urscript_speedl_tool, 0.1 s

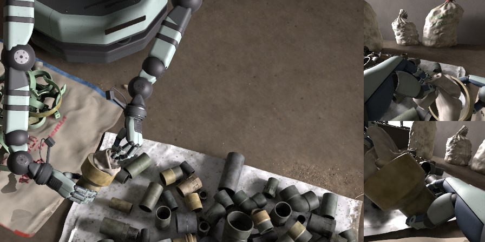R -167 1512 650, 69 67 25, 54 -26 -80, 61, tips 13 4 104, 17 77 105, 3 78 105, -10 71 102. L -85 1415 704, -59 62 -52, -51 21 83, 1, tips 13 -28 105, 18 -42 106, 3 -43 106, -11 -39 102. Camera 1555, 6 86 50, 100 -7 0

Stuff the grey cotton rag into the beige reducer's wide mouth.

speedl(in_tool([0.000, 0.000, 0.000, 0.00, 0.00, 0.00]), a=5) # right
rq_move(110) # right
set_thumb([0.000, 0.000, 0.000]) # right
set_index([0.000, 0.000, 0.000]) # right
set_middle([0.000, 0.000, 0.000]) # right
set_ring([0.000, 0.000, 0.000]) # right
speedl(in_tool([0.003, 0.035, 0.068, 0.00, 0.00, 0.00]), a=5) # left
rq_move(255) # left
set_thumb([0.000, 0.000, 0.000]) # left
set_index([0.000, 0.000, 0.000]) # left
set_middle([0.000, 0.000, 0.000]) # left
set_ring([0.000, 0.000, 0.000]) # left
